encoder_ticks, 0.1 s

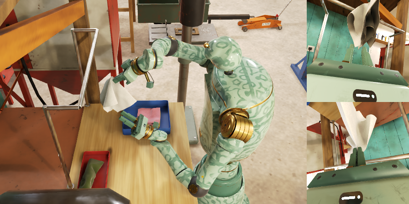R joints 125 -12 -76 61 112 -140 -46, 549 63 464, 72 -24 -65, 31 95 -1, 2. L joints 31 21 -51 109 -79 -55 118, 535 81 268, 78 -12 61, -15 -99 0, 24. Torso joints 331. Base. Camera 403 1072 1235, 0 -75 -66, -100 1 0
3469,1907,1185,2741,3322,459,1524,2,2401,2290,1470,3292,1148,1423,3390,24,331,0,0,2048

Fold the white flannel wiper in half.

3469,1907,1185,2742,3321,459,1524,0,2412,2295,1464,3290,1161,1417,3389,24,331,0,0,2048
